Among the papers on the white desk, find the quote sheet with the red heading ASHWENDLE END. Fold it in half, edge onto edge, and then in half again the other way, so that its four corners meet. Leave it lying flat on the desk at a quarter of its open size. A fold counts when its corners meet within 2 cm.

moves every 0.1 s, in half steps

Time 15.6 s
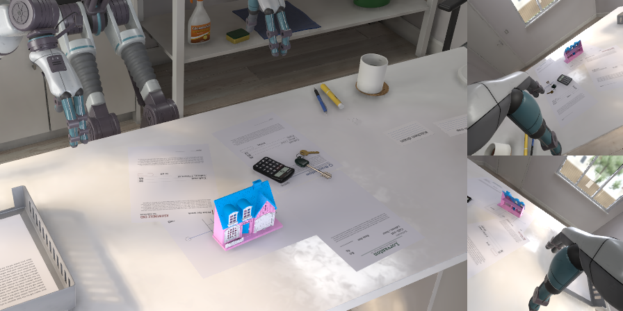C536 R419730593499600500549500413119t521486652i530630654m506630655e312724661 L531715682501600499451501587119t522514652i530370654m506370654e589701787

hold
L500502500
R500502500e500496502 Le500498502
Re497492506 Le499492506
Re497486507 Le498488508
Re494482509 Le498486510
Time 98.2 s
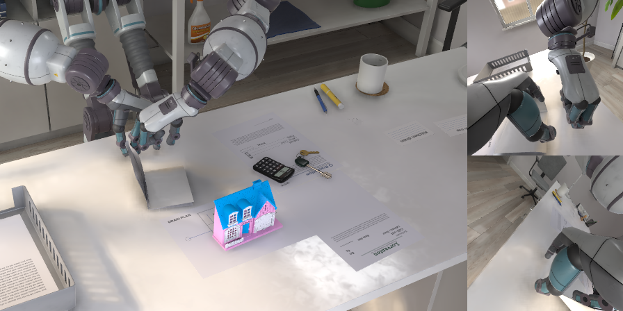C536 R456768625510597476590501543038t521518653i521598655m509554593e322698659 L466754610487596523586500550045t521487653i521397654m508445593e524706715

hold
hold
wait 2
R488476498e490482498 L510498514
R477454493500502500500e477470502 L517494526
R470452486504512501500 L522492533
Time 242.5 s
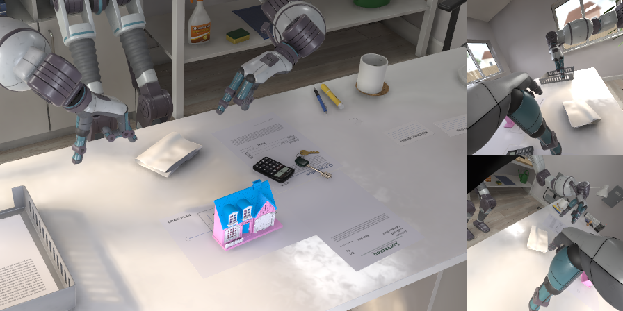C536 R440740584499600500578501563085t521486652i521629653m509554593e348687646 L514737630456588479544541580086t521514652i522371653m509445593e551733767

hold
hold
hold
hold
hold
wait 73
done
